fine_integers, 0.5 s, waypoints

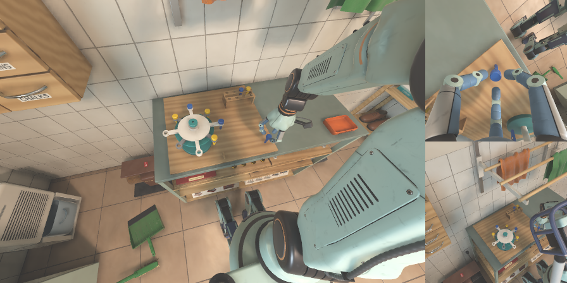R 311 -126 88, 1 0 -100, -37 93 0, 34, tips 0 -25 147, 22 12 147, -22 12 147. Base. Camera 53 194 596, 48 -12 -87, -25 -97 0
31061,-12637,8784,-5827,30815,5,3433,0,-2536,14662,2155,1235,14688,-2206,1239,14682,0,0,0

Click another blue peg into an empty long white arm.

31084,-12771,7303,-5821,30808,-6,3463,0,-2598,14660,2210,1291,14611,-2223,1273,14685,-4,3,0
